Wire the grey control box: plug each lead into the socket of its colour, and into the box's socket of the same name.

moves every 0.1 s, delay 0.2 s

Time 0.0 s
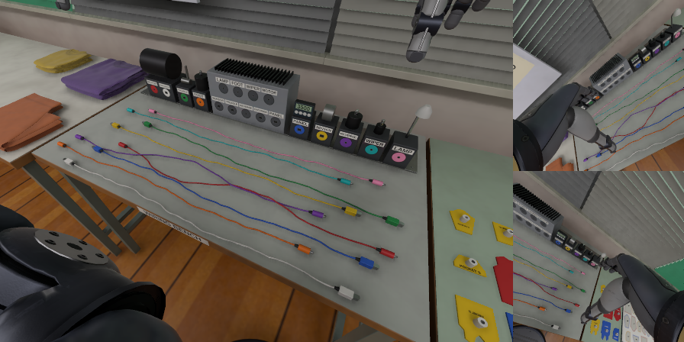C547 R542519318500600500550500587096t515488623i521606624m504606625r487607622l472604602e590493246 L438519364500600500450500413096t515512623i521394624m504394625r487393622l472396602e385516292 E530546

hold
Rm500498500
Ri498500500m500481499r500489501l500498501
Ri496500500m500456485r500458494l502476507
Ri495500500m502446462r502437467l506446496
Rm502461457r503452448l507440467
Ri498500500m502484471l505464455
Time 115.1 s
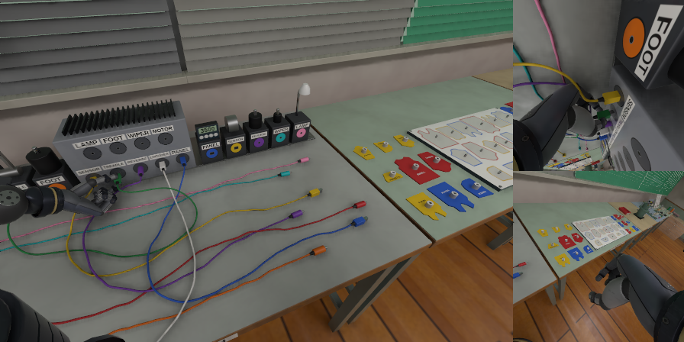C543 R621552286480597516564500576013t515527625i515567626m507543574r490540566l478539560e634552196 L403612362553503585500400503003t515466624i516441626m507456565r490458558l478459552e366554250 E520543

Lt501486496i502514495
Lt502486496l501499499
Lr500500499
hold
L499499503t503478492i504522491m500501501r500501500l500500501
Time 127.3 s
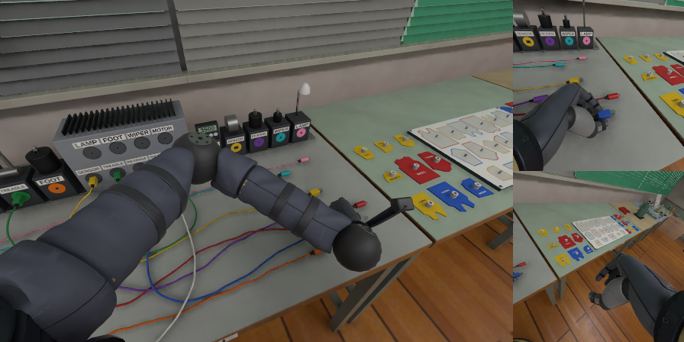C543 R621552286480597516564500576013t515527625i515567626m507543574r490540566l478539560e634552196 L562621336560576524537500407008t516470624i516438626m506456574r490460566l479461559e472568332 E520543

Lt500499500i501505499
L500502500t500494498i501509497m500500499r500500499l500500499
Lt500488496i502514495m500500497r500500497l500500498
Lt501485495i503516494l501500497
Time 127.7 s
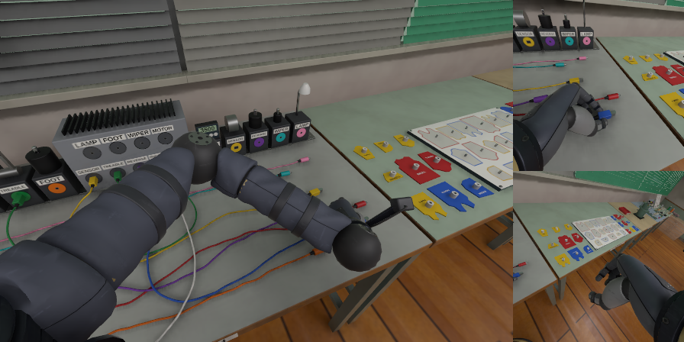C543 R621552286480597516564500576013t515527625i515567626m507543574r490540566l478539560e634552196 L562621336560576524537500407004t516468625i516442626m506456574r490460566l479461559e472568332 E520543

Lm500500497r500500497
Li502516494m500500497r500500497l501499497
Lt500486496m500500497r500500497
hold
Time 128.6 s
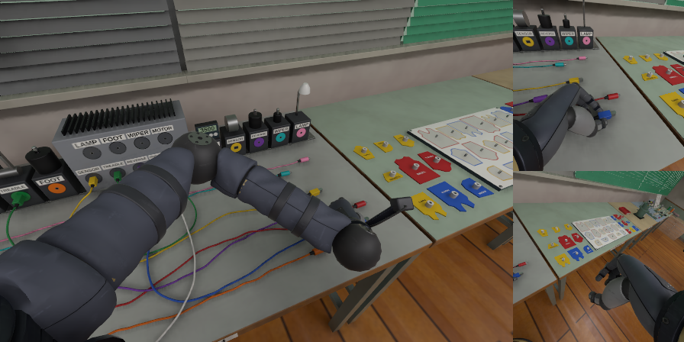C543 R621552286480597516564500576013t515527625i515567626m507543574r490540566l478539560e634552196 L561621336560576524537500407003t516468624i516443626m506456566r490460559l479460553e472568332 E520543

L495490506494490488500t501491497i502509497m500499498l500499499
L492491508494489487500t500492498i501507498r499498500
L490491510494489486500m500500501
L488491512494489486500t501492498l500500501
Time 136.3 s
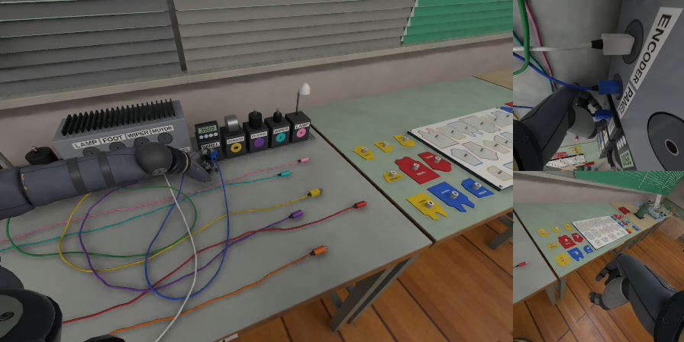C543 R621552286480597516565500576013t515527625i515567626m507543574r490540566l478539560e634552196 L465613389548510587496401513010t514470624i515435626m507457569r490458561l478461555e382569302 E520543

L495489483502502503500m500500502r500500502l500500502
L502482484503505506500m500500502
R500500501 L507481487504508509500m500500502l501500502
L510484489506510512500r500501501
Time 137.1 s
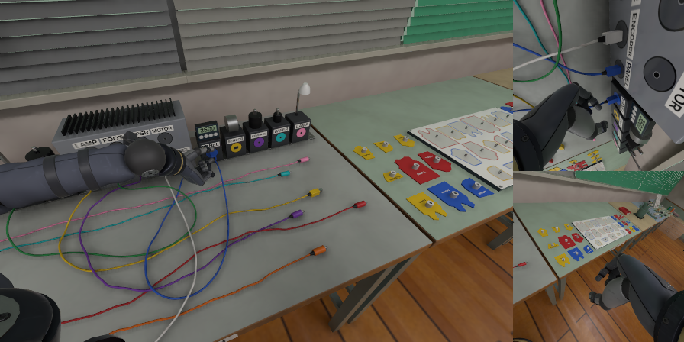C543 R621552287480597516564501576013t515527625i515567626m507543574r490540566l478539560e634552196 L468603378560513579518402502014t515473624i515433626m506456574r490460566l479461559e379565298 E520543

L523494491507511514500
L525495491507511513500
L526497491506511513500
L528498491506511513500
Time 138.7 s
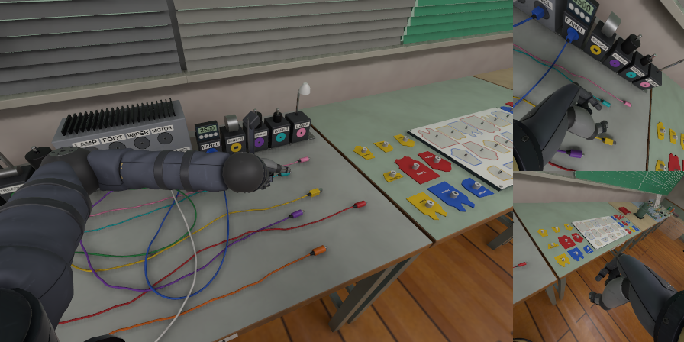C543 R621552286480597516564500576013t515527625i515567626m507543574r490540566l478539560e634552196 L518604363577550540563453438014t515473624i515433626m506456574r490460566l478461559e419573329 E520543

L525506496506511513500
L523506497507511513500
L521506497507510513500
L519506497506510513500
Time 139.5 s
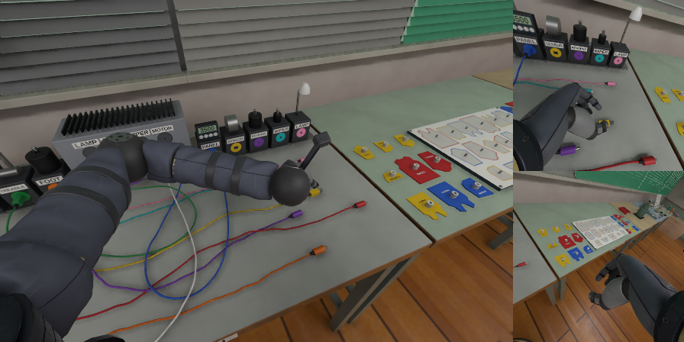C543 R621552287480597516564500576013t515527625i515567626m507543574r490540566l478539560e634552196 L535610360565570529551488415014t515473624i515433626m506456574r490460566l478461559e438570335 E520543

L504506499503506507500
L501505500
L499503500
hold
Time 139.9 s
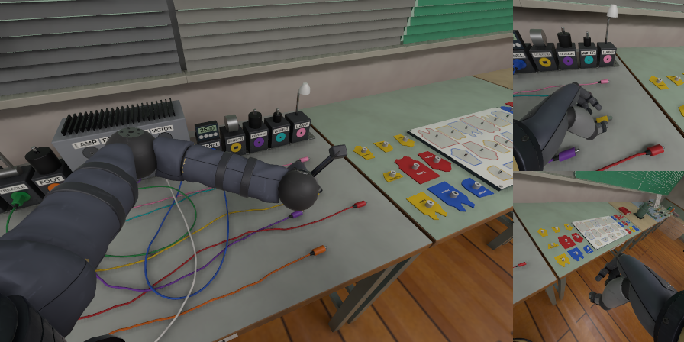C543 R621552286480597516564500576013t515527625i515567626m507543574r490540566l478539560e634552196 L538614360558577527542500409014t515473624i515433626m506456574r490460566l478461559e442568335 E520543

L500500500
hold
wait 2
L500507500
L500513500
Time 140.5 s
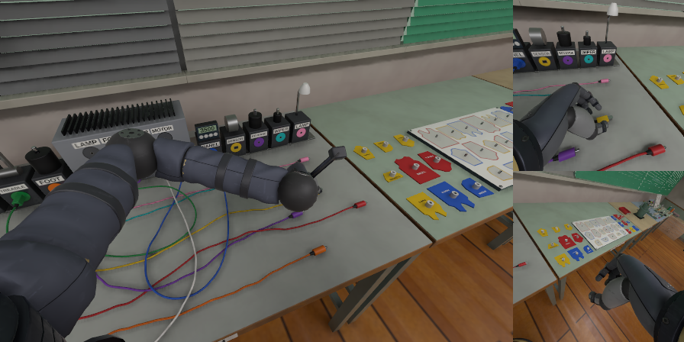C543 R621552286480597516564501576013t515527625i515567626m507543574r490540566l478539560e634552196 L538614360558577527542500409014t515473624i515433626m506456574r490460566l478461559e442568335 E520543

L500515500
L499513500
L499511500
L500507500
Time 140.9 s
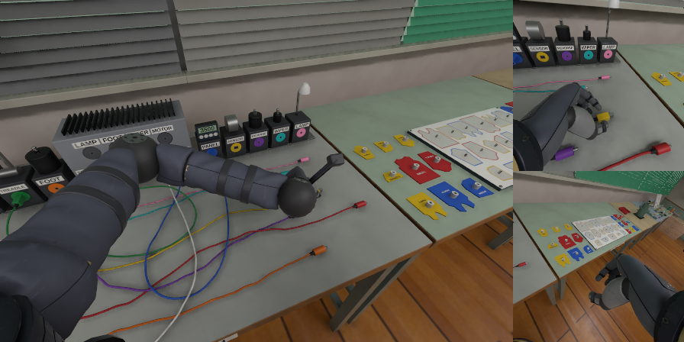C543 R621552286480597516564501576013t515527625i515567626m507543574r490540566l478539560e634552196 L538620360558577527542500409014t515473624i515433626m506456574r490460566l478461559e443571335 E520543

L500504500
hold
hold
R500500500 Lt499497500i500505499
Lt499496500i500506500
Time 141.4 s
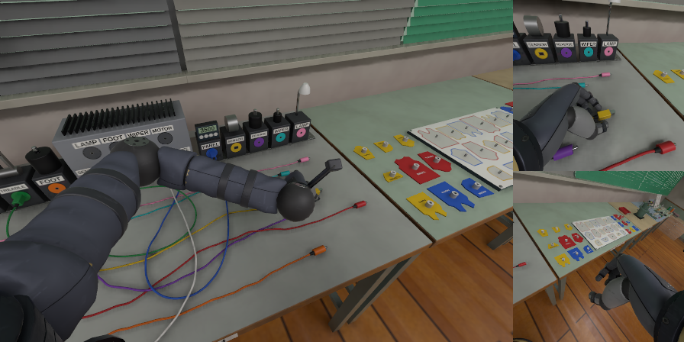C543 R621552287480597516564500576013t515527625i515567626m507543574r490540566l478539560e634552196 L538621360558577527542500409014t516473624i515433626m506456574r490460566l478461559e443572335 E520543

Lt499495500
L500501500t499495500i500505500
Lt499496500i500506500
Lt499495500i501506500
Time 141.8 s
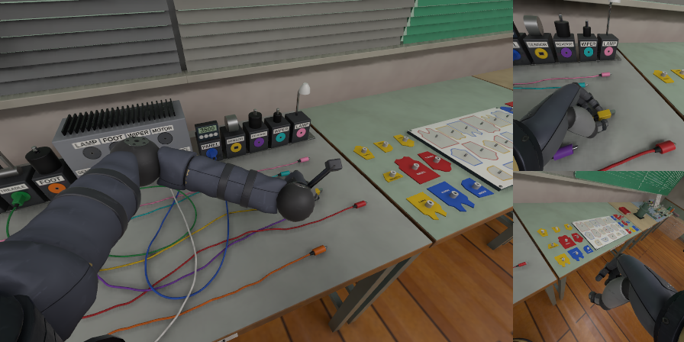C543 R621552286480597516564500576013t515527625i515567626m507543574r490540566l478539560e634552196 L538621360558577527542500409008t516470624i516438626m506456574r490460566l478461559e443572335 E520543

Lt499497499i500503499
Lt500492497i501508496m500500498r500500499l500500499
Lt500487495i502513494m500500497r500500497l501500497
Lt500485495i502514495m500500497
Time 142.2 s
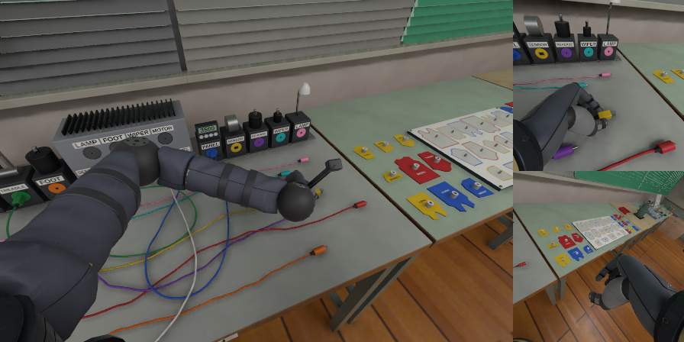C543 R621552286480597516564500576013t515527625i515567626m507543574r490540566l478539560e634552196 L538621360558577527542500409005t516468625i516441626m506456574r490460566l478461559e443572335 E520543

Li502512496m500500497r500500497l501499497
Lt500486496m500500497r500500497
Li502513495m500500497l500500498
Lm500500497r500500497l500500498
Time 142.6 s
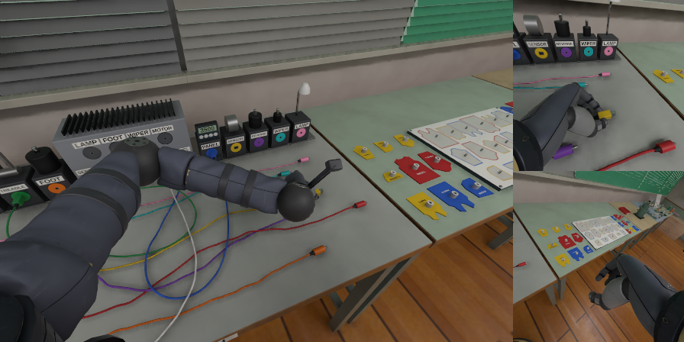C543 R621552286480597516564500576013t515527625i515567626m507543574r490540566l478539560e634552196 L538621360558577527542500409003t516467624i516443625m506456569r490460561l479460555e443572335 E520543

hold
Lm500500497r500499497l500499498
L498496501499498497500
L496492502498495494500m500500497l500499498
L495489502497493490500t501490497i502508497m500500497r500499499
L493490501495491488500t501494499i501505499
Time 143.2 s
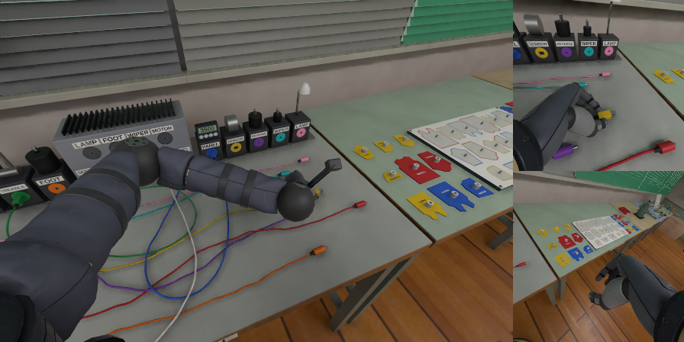C543 R621552286480597516564500576013t515527625i515567626m507543574r490540566l478539560e634552196 L538621360559576527543498410003t516467624i516443625m506456566r490459558l478459552e442572335 E520543

L490490503494490486500m500499500r499498500
L488491503494490486500m500500501l500500501
L486493504494489486500m500500502
L485493505494489486500e483502496
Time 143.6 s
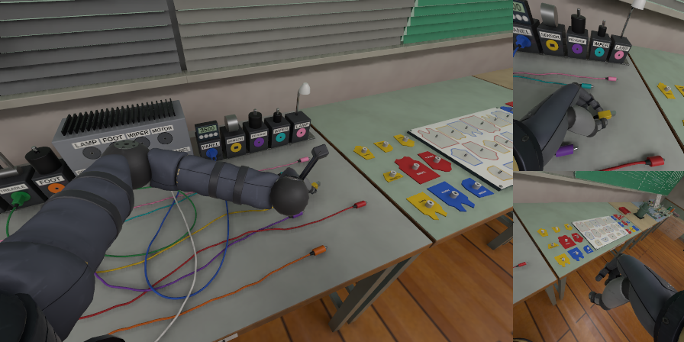C543 R621552286480597516564501576013t515527625i515567626m507543574r490540566l478539560e634552196 L535616361568567530552484416004t516467624i516441626m506455563r490458557l478459551e437574334 E520543

L484493505495490486500
L483493506495490486500
L482494506494490486500
L481494506494490487500
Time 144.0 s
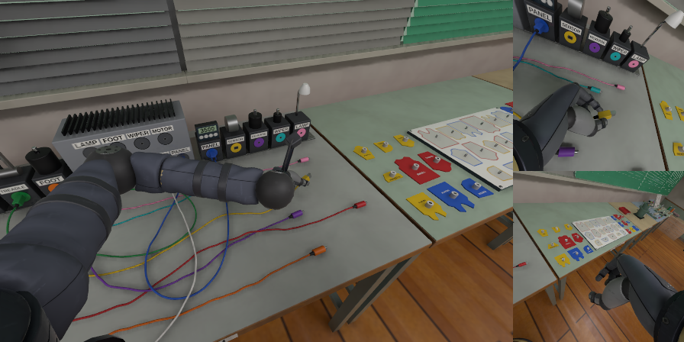C543 R621553286480597516564501576013t515527625i515567626m507543574r490540566l478539560e634552196 L529613363575555536560466427004t516467625i516441626m507455565r490457557l478459552e430576332 E520543

L481495507494490486500
L480496508494490486500
L479496508494490486500t501494498r500501501
L479496508495489486500
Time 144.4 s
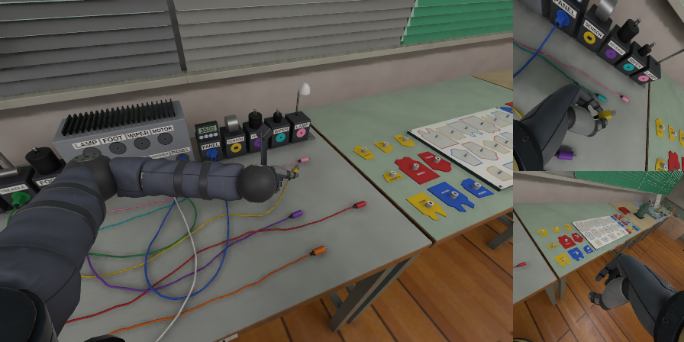C543 R621553286480597516564501576013t515527625i515567626m507543574r490540566l478539560e634552196 L520610367580540545560445443004t516467625i516441626m507455565r490457557l478459552e418578328 E520543

L479497508495489486500
L479498508494490487500
L480499509494490487500
L480499510494490486500
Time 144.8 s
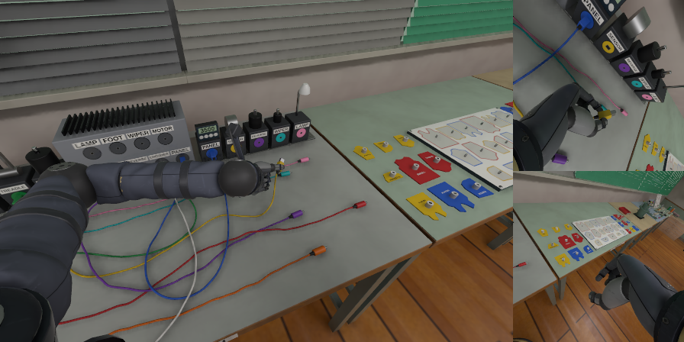C543 R621553286480597516564501576013t515527625i515567626m507543574r490540566l478539560e634552196 L512608370579529554556430455004t516467624i516441626m507455565r490458558l478459552e412579324 E520543

L480501509494490486500
L480501509495490486500
L481501510495490486500
L482503510494489486500
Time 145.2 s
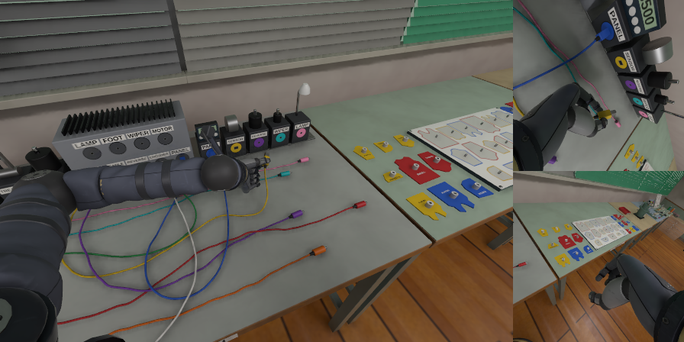C543 R621553286480597516564501576013t515527625i515567626m507543574r490540566l478539560e634552196 L502607375574517564544415472004t516467624i516441626m507455565r490458558l478459552e402580318 E520543

L484504509494490486500
L485504510494490487500e490499493
L486505510494490487500e492499494
L487506510495490486500e495502494
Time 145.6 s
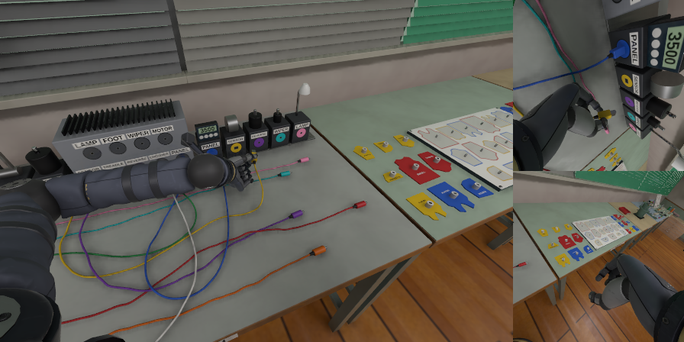C543 R621553286480597516564501576013t515527625i515567626m507543574r490540566l478539560e634552196 L495608379568509573530406484004t516467624i516441626m507455565r490458558l478459552e398581315 E520543

L489508509495490486500
L491508509494490487500t500493498i501508497
L492510510495491489500
L494510510497493491500
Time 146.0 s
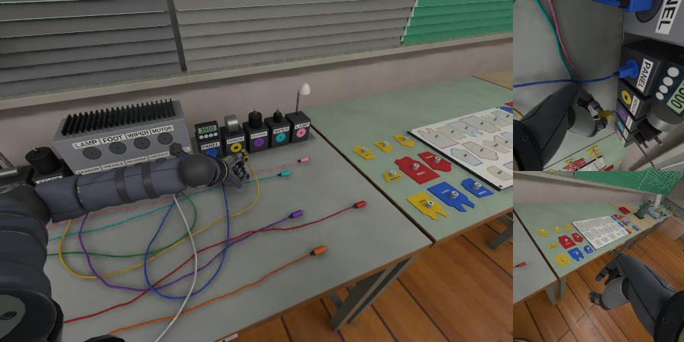C543 R621552286480597516564500576013t515527625i515567626m507543574r490540566l478539560e634552196 L489610384557503582512401495004t516467624i516441626m507455565r490458558l478459552e396581312 E520543

L496506508498497495500
L498502505
L499500503
hold
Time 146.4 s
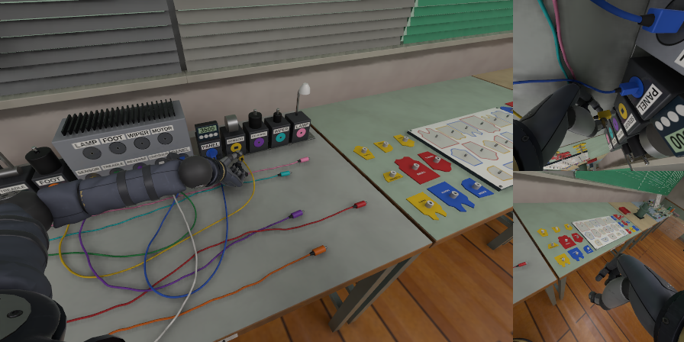C543 R621552286480597516564500576013t515527625i515567626m507543574r490540566l478539560e634552196 L486614388549501587499400502004t516467624i516442625m507455565r490458558l478459552e396584311 E520543

L500500501
hold
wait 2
L498499504499501500500
L497498507498502500500
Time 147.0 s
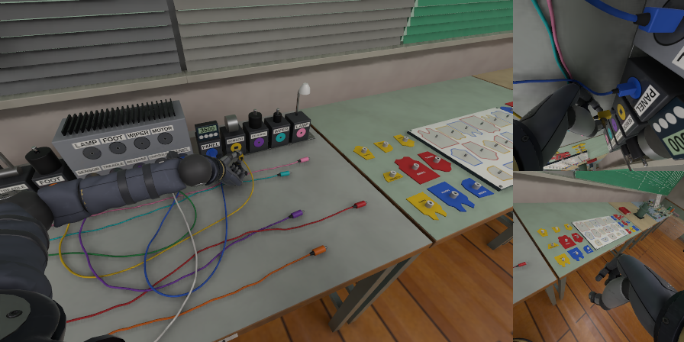C543 R621552286480597516564500576013t515527625i515567626m507543574r490540566l478539560e634552196 L486614389549501587499400502004t516467624i516442625m507455565r490458558l478459552e396584311 E520543

L497499507499502501500
L497499506
L498500505
L498500504
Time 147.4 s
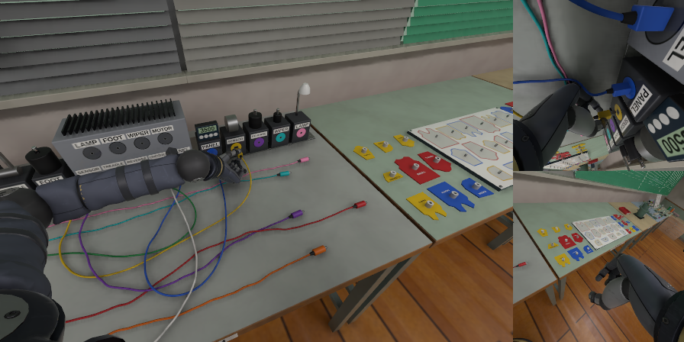C543 R621552286480597516564500576013t515527625i515567626m507543574r490540566l478539560e634552196 L485614391550503586500400504004t516467624i516442625m507455565r490458558l478459552e396582312 E520543

L498500504i501508498
L498499504i501507498
Li501508497
Lt501491498i502510497m500500499r500499499
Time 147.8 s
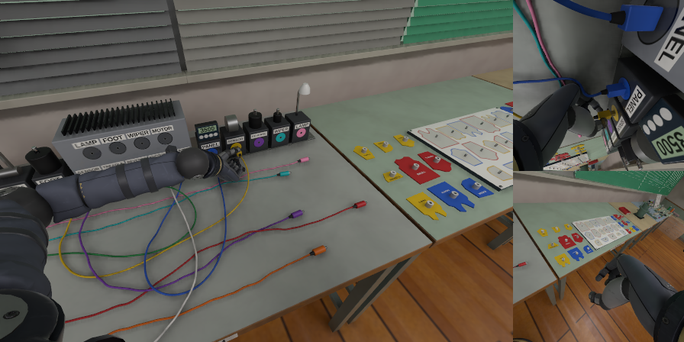C543 R621552286480597516564500576013t515527625i515567626m507543574r490540566l478539560e634552196 L485614393551503586500400504004t515467624i516441626m507455565r490458558l478459552e396582312 E520543

Lt501490497i502511496r500499498l501500499
Lt501488497i502513496
Lt501487496i502514495m500500499
Lt501486496i502515495
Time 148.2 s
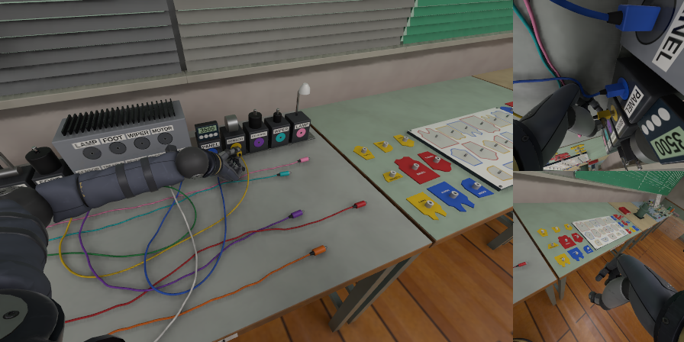C543 R621552286480597516564500576013t515527625i515567626m507543574r490540566l478539560e634552196 L484614393551503586500400504003t515467624i516442625m507455564r490457557l478459552e396582312 E520543

hold
Lm500500499
L499500502t502482494i503520492
L498499504499500499500t504471487i506530485m500500501
L497498507498500499500t505464482i508537479m500500501
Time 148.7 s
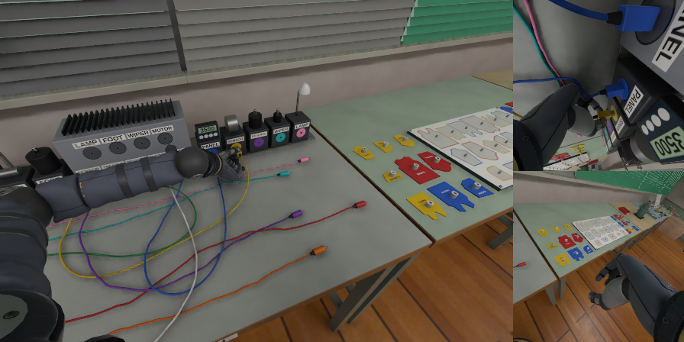C543 R621552286480597516564500576013t515527625i515567626m507543574r490540566l478539560e634552196 L484614393551503586500400504003t515466624i516442626m507455563r490457556l479459551e396582312 E520543

L496497508498500499500t505464481i508537478
L496497509498500499500m500500499
L495497509498500499500
L495496511498500499500i508538478
